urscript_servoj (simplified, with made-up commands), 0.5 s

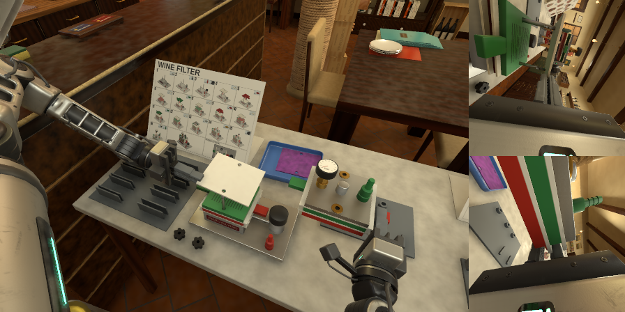R joints 28 32 -44 92 -29 -7 -18, 602 -98 195, 86 51 0, 2 -2 100, 11. L joints 75 86 -125 113 32 41 113, 360 231 169, 51 -85 -13, 7 -11 99, 3. Torso joints 473. Base. Camera 192 -179 662, 40 59 -70, 82 -57 -1
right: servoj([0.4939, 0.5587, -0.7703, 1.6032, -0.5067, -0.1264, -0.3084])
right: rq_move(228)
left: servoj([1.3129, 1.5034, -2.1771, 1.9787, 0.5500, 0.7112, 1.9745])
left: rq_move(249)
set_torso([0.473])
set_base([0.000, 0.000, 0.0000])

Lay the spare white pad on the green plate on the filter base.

right: servoj([0.4889, 0.5551, -0.7613, 1.6056, -0.5008, -0.1229, -0.2988])
right: rq_move(255)
left: servoj([1.2952, 1.4862, -2.1811, 1.9645, 0.5732, 0.7234, 1.9428])
left: rq_move(255)
set_base([0.000, 0.000, -0.0001])
